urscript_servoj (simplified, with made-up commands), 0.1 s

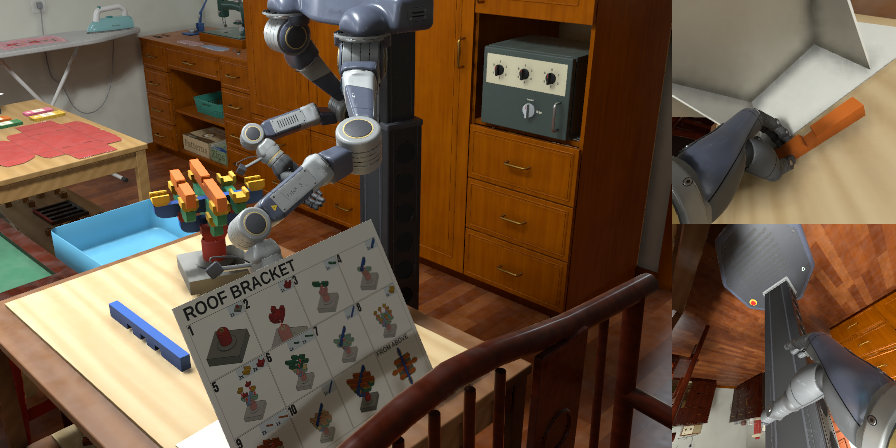R joints -3 -34 9 112 39 -114 77, 85 -81 832, -42 90 -13, -31 -27 -91, 96, tips 15 -12 123, 21 106 124, 4 106 125, -13 107 122, -28 104 102. L joints 55 68 -90 33 38 -73 98, 486 642 837, 0 0 -100, 26 -97 0, 15, tips 16 -32 124, 23 -62 125, 6 -61 125, -10 -41 63, -21 -39 57. Torso joints 629. Base. Camera 942 1745 1606, -42 -82 -40, -89 46 -3
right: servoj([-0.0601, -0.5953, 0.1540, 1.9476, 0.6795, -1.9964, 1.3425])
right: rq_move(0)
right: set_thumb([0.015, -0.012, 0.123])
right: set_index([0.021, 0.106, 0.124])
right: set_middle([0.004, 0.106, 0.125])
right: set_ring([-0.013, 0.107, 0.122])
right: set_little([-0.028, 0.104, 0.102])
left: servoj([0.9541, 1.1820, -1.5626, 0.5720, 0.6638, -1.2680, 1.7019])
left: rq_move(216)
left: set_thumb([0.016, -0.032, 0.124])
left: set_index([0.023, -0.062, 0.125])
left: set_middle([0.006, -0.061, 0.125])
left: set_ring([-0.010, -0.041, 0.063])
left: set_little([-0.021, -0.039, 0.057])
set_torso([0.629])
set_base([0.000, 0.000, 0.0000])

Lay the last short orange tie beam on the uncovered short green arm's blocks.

left: servoj([0.9686, 1.1890, -1.5612, 0.5999, 0.6614, -1.2855, 1.7038])
left: rq_move(255)
left: set_thumb([0.017, -0.055, 0.115])
left: set_index([0.022, -0.051, 0.121])
left: set_middle([0.005, -0.050, 0.120])
left: set_ring([-0.010, -0.041, 0.060])
left: set_little([-0.020, -0.039, 0.054])
set_base([0.000, 0.000, -0.0001])
